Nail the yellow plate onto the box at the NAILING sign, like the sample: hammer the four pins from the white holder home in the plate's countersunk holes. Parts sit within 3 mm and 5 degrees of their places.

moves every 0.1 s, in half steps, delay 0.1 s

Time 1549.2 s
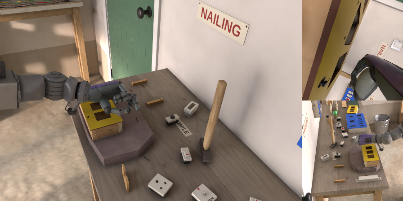C538 R488620384576530442562494578001t517544603i520553603m504568623r492530570l482531563e414596377

R497502498483484496500
R499500497491490496500
hold
R501498498500500500500
hold
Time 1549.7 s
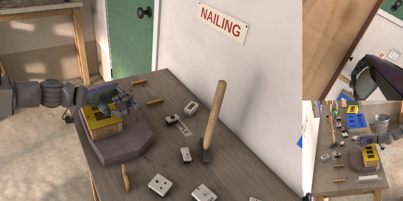C538 R488621384582521448553501585001t517544603i520553603m504568623r492530570l482531563e413599373

hold
hold
hold
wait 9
Rt501502500i500497498m502471471r500501507l500501507
Rt502505499i501496497m502468464r500501504l500501505
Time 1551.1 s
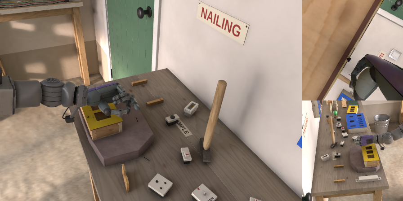C538 R488621384582522447554501584001t517544603i520553603m504567623r492530570l482531563e413598373

Ri501496497m502476468r500500501l501500502
Rr500499496l501500497
Ri501494496
Rt500505498m500498496r500499496l501500497
Rt500501500i500499499m500498496l501500499
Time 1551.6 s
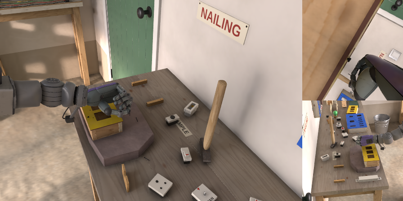C538 R488621384582522447554501584000t517543604i520553603m506537587r492530572l482531564e413598373

Rt501503498i501498498m500498496r500500501l500500502
Rt501505497i501496497m500498496
Rt501508495i501493495m501498496r500500498l501500500
Rt502508495m501498496r500499496l501500497
Rm500499496l502500496
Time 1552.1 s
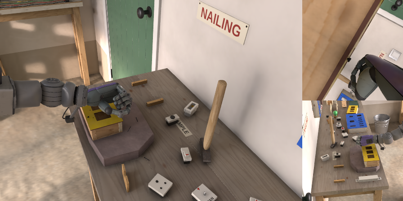C538 R488621384582522447554501584000t516543604i520553603m507534581r492530572l483531564e413598373

Rt502505497i501496497m500499496r500499496l501500496
Rt501503498i501498498m500499496r500500496
Rt501502498i501499498m500500497r499501498l500500501
Rm500501499r499501500
Rm500501501r499501501l500500503
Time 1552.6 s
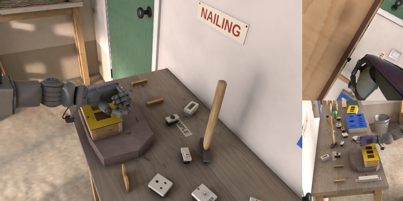C538 R488621384582522447554501584000t517543604i521554602m507533576r492529568l483531560e413598373

Rr500500501l501500503
Rm500500502
hold
Rt500502499
Ri500499499
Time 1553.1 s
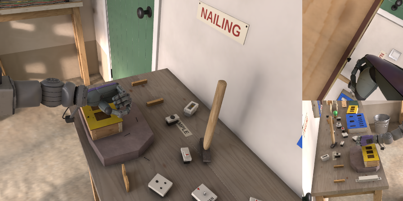C538 R488621384582522447554501584000t517543603i521554602m507533578r492529570l483531562e413598373

hold
hold
Rt501501499
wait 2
R499486497r500501500l500501502
R498474499t500499500i500501500m500501503r499501502l500500502
R498456499505502503500t500494502i500505502m500502506r499501503l500500502
R499450502509504508500t500491502i499508502m499503508r499500505l500500502
R501456503517508514500r500500505l500501502
R499474504523510520500t500496499i498503501r500501503l500501502
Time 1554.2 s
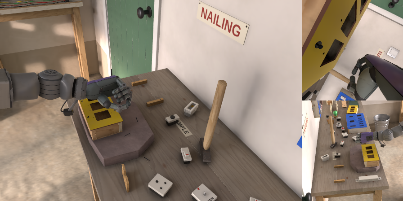C538 R488614384581525447555500584000t517538605i520558603m507535584r491530574l482531564e413591373

R500484507528512523500r500501502l500502506
R500488507528514523500t500501499l500501505
R500488507528514523500
R499490504527512525500
R499488504527512525500
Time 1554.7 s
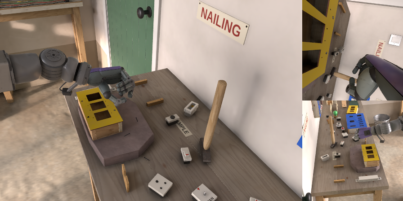C538 R488610386568551447564494577000t517535604i518562604m506536586r491531578l482532570e416580376

R501488506528512523500
R500490507528512523500
R501490506528512523500
R502490501527514525500
R504488498527514525500
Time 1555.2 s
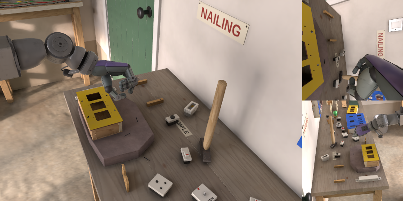C538 R487609389550575456573491568000t517535604i518562604m506536586r491531578l482532570e422571376

R508490496528512523500
R511490491528512523500
R513492484528512523500
R515492481527512525500
R516494479528512523500
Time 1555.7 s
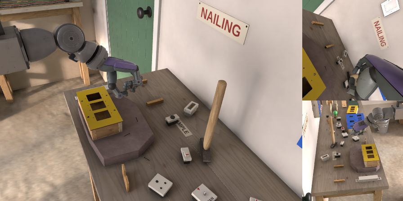C538 R488608388529592472582492557000t517535604i518562604m506536586r491531578l482532570e431563371

R519494479528514523500
R519494479528514523500
R517494478525512524500
R514496483523510520500
R509496487517508514500
